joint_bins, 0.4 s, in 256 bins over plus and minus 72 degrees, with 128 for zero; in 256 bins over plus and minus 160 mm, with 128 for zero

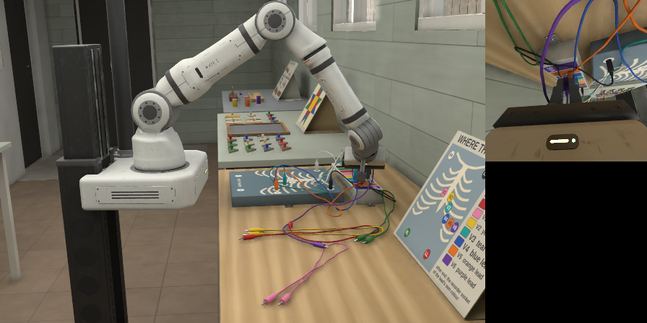R joints 4 51 97 66 53 -138, 645 120 890, 10 72 -69, -99 14 0, 10. Torso joints 542. Base. Camera 410 -1461 1312, -8 97 -23, 100 7 -3

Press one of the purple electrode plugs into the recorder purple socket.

128 130 128 129 128 127 1 128 128 128 128
